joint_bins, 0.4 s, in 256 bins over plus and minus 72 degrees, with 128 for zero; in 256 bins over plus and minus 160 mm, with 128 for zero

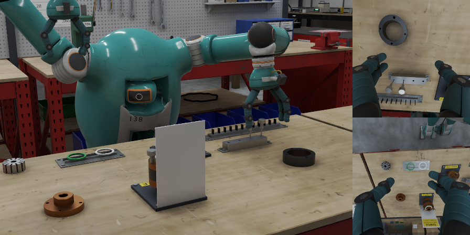R joints 47 145 4 111 -31 96 118, 310 -311 1171, 0 0 -100, 0 100 0, 72, tips 0 -45 146, 12 44 146, -12 44 146. L joints 113 55 -68 79 -90 96 -40, 606 164 974, 11 3 -99, -1 -100 -3, 102, tips 0 60 146, 12 -59 147, -12 -59 147. Torso joints 404. Base. Camera 1627 -632 1320, -86 43 -26, 45 89 -2

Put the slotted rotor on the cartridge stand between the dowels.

128 128 128 128 128 128 128 145 128 128 128 128 128 128 128 128 128 125 127 127 108 125 123 109 208 128 128 128 128 128 128 128 128 128 128 128 128 128
